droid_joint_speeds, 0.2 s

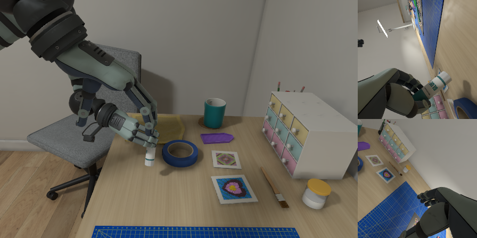R joints 152 10 57 100 58 -20 -2, 502 -44 1034, 0 0 -100, 100 0 0, 81, tips 13 -10 103, 18 89 104, 3 90 105, -11 90 102. L joints 127 -1 -18 128 -72 56 -118, 534 177 851, 79 26 -56, -45 86 -24, 19, tips 13 -22 104, 18 -55 105, 4 -54 105, -11 -52 102. Torso joints 602. Camera 577 -349 1208, 5 88 -48, 100 -3 5

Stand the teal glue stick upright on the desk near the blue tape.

[-0.01, 0.01, 0.00, 0.02, -0.01, 0.02, 0.01, 0.00, 0.000, 0.000, 0.000, 0.000, 0.000, 0.000, 0.000, 0.000, 0.000, 0.000, 0.000, 0.000, -0.02, 0.45, 0.31, -0.04, 0.07, -0.34, -1.08, 0.94, 0.000, 0.000, 0.000, 0.000, 0.000, 0.000, 0.000, 0.000, 0.000, 0.000, 0.000, 0.000, 0.007]
